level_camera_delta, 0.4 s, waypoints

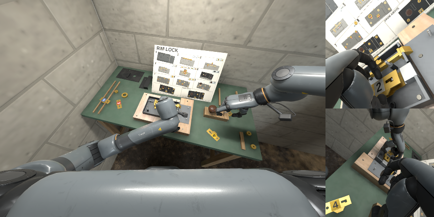R 299 445 255, 0 100 2, -97 0 25, 26, tips 17 17 108, 27 75 109, 6 44 75, -13 40 66. L 16 545 347, -12 99 5, -10 4 -99, 17, tips 18 -23 108, 26 -68 110, 6 -44 68, -13 -42 60. Base. Camera 1453, 0 84 55, 100 0 0

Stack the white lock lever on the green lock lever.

R500500500t500500500i500500500m500500499r500500499 L500509500486500503497t501499499i500504499m500500500r500500500 B500500500
